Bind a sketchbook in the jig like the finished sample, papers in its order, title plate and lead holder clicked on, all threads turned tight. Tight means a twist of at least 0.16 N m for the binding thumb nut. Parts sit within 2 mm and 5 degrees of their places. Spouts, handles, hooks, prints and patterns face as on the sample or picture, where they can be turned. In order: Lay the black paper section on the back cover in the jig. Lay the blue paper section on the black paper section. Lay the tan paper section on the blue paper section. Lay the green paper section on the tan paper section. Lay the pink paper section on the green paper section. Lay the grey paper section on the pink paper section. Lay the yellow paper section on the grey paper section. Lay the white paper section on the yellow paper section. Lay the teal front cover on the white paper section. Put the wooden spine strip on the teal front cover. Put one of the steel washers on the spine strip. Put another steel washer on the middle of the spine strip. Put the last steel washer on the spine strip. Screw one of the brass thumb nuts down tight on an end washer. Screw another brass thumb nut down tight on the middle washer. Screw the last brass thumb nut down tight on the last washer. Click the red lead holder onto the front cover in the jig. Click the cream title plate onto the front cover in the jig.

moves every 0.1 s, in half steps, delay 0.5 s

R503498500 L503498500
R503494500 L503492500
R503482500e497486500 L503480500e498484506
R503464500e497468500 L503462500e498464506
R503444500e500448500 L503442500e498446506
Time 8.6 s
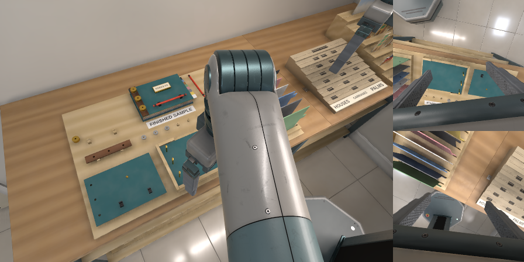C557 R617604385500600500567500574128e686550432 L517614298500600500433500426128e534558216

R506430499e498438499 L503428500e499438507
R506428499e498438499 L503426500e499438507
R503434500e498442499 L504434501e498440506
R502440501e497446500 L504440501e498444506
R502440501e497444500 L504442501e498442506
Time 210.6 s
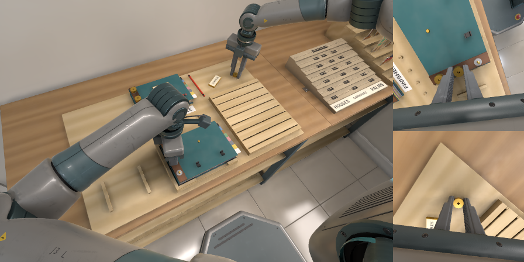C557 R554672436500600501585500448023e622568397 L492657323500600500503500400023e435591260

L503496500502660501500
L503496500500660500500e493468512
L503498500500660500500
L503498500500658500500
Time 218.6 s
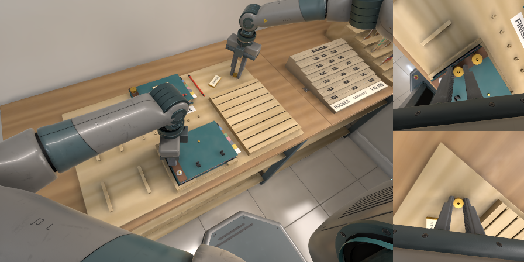C557 R554672436500600501585500448023e622568397 L492658323500600500518500598023e431572267

L503500500500658500500e502470517
L503500500500658500500
L503500500500652500500
L501500498500614500500
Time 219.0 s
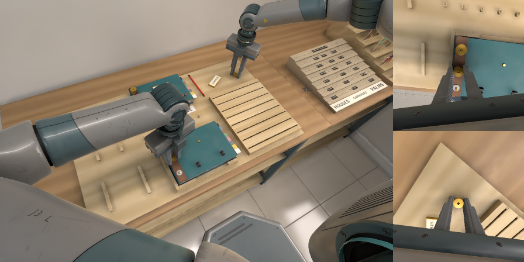C557 R554672436500600501585500448023e622568397 L492658323500600500585500552023e431567269

hold
L501500498500530500500
hold
hold
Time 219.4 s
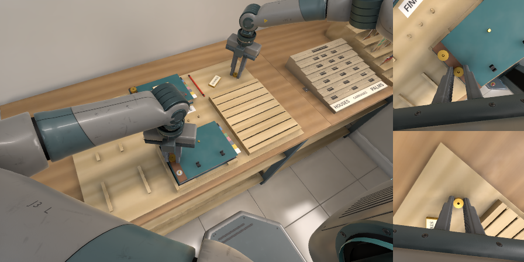C557 R554672436500600501585500448023e622568397 L492658323500600500596500472023e431563271

hold
L503500500500454500510
L503500500500406500508
L501498498500366500500
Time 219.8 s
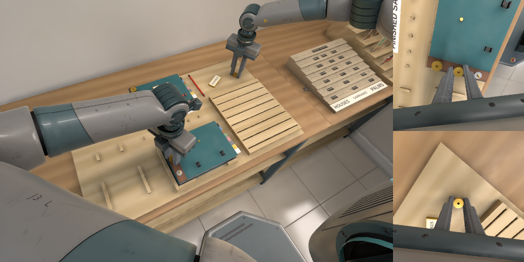C557 R554672436500600501585500448023e622568397 L492658323500600500578500438023e431562271

L501498498500350500500e499528489
L501498498502344501500
L501498498502342501500
L501498498502342501500
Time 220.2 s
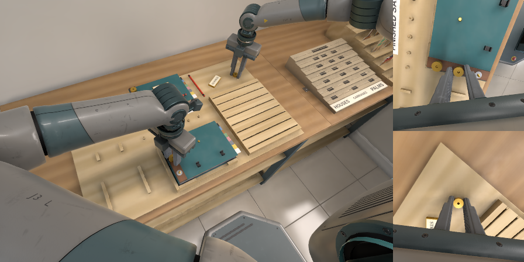C557 R554672436500600501585500448023e622568397 L492658323500600500583500445033e431563271

L501498498500342500500e502528491
L501500498500342500500
L500498500500340500500
L501500498500340500500
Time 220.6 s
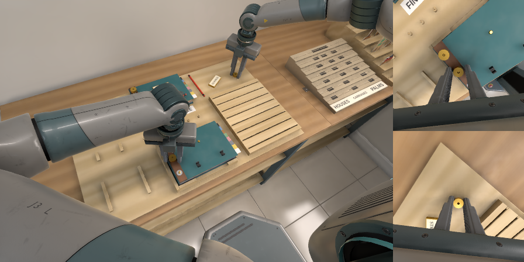C557 R554672436500600501585500447023e622568397 L492658323500600500598500518031e431567269

L501498498500340500500e503526492
L501498498500342500500
L503498500500342500500
L503498500500342500500
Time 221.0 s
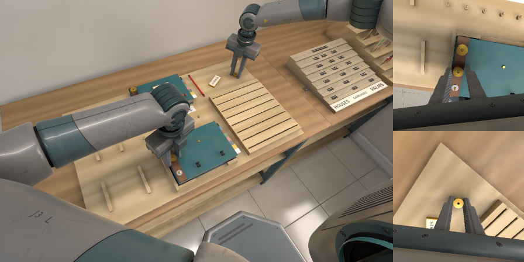C557 R554672436500600501585500447023e622568397 L492658323500600500553500585031e431572267

L501500498500342500500
L501500498500340500500e505528494
L501500498500340500500
L503498500500340500500
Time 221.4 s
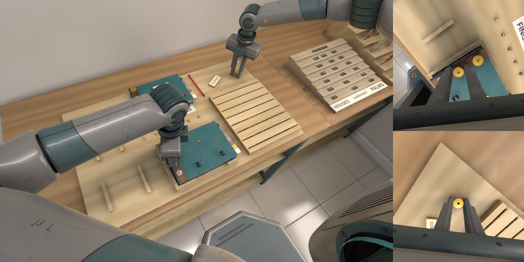C557 R554672436500600501585500447023e622568397 L492658323500600500472500596031e431576265

L503498500500342500500
L501498498500342500500
L501498498500342500500e508530493
L501498498500342500500
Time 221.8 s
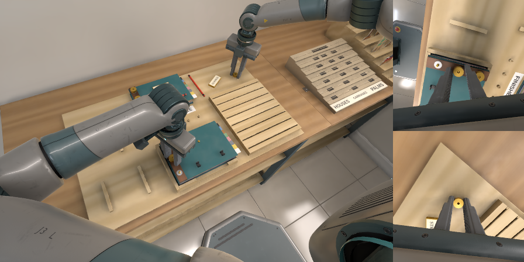C557 R554672436500600501585500448023e622568397 L491658323500600500410500544031e432580264

L501498498500342500500
L502500497500340500500
L501498498500340500500e511532493
L501498498500340500500
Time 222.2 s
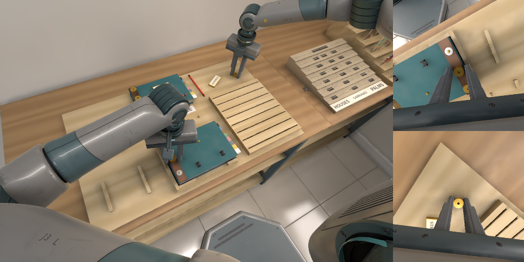C557 R554672436500600501585500448023e622568397 L492658324500600500407500463031e433585262

L501498498500348500500
L501500498500388500500
L501500498500440500484
L501500498500516500500
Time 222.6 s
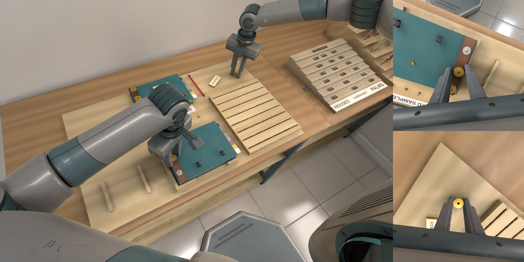C557 R554672436500600501585500447023e622568397 L492658323500600500465500406031e435590261

L503498500502582501500e493478509
L503498500502626501500
L503498500500648500500
L503498500500654500500
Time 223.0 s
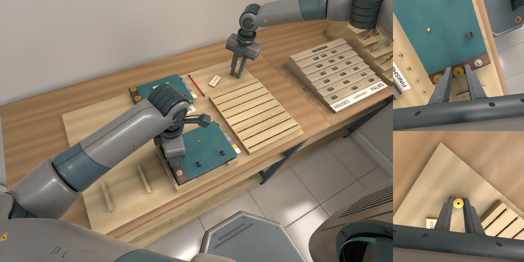C557 R554672436500600501585500448023e622568397 L492658323500600500537500407031e436595259

L503498500500658500490e492466514
L503498500500658500500
L503498500500660500500
L501498498500660500500
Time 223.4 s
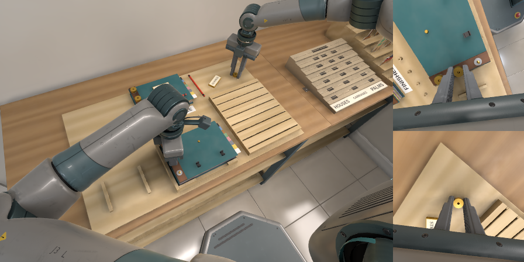C557 R554672436500600501585500448023e622568397 L492658323500600500501500400022e435591260

L501498498500660500500e494466513
L501498498500658500500
L501498498500658500500
L503498500500658500500
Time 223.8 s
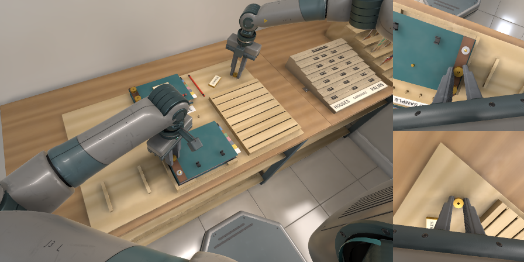C557 R554672436500600501585500448023e622568397 L492658323500600500427500431022e433586262

L503498500500660500500e496468515
L503498500500660500500
L503498500500660500500
L501498498500658500500
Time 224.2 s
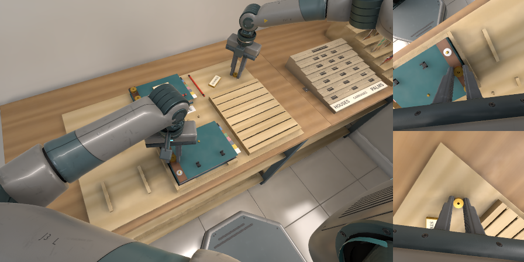C557 R554672436500600501585500448023e622568397 L492658323500600500400500508022e432581263

L501498498500658500500e497470513
L501498498500658500500
L501498498500658500500
L501498498500660500500
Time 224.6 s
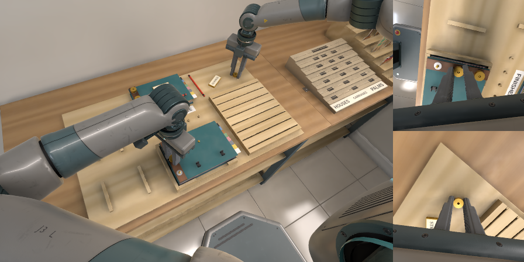C557 R554672436500600501585500448023e622568397 L492658323500600500439500580022e432577265

L501498498500660500500e500468516
L503498500500660500500
L503498500500658500500
L503498500500658500500
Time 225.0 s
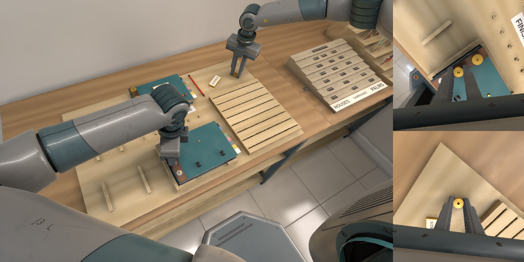C557 R554672436500600501585500448023e622568397 L492658323500600500518500598022e431572267

L501498498500658500500
L501498498500660500500e503468518
L501500498500652500500
L501498498500614500500
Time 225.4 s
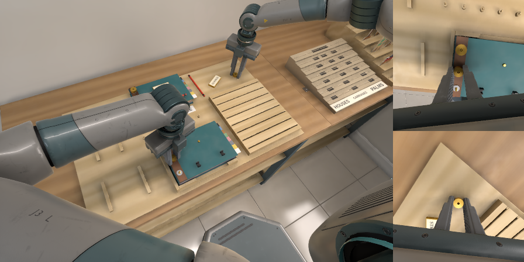C557 R554672436500600501585500447023e622568397 L492658323500600500585500552022e431568269

hold
hold
hold
L503498500500504500500
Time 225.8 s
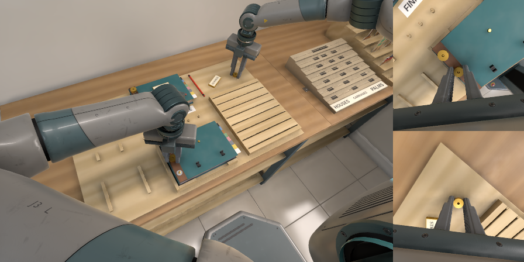C557 R554672436500600501585500448023e622568397 L492658323500600500596500472022e431563271

hold
hold
L503498500500454500510
L503498500500408500500
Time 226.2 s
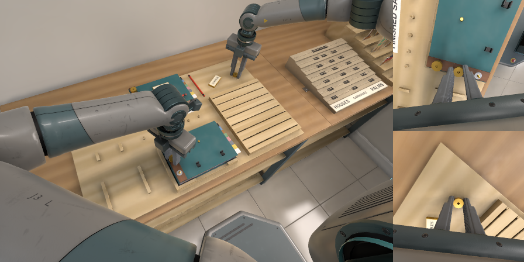C557 R554672436500600501585500447023e622568397 L492658323500600500579500438022e431561271

L501500498500368500500
L500500497500352500500
L500500497500344500500e500528490
L501498498500342500500
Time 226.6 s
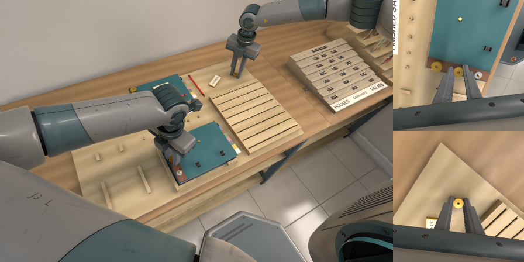C557 R554672436500600501585500448023e622568397 L492658323500600500578500438024e431562271

L501498498500342500500
L501498498500342500500
L501498498500342500500
L501498498500340500500e503528492
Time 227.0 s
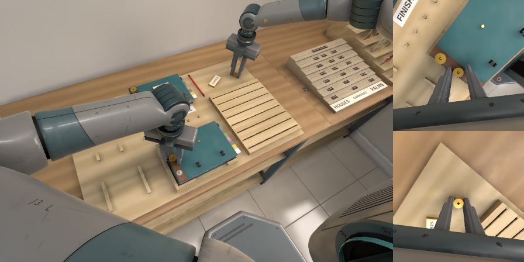C557 R554672436500600501585500448023e622568397 L492658323500600500600500498032e431566269

L501500498499340502500
L501500498499342502500
L503498500500342500500
L501498498500342500500
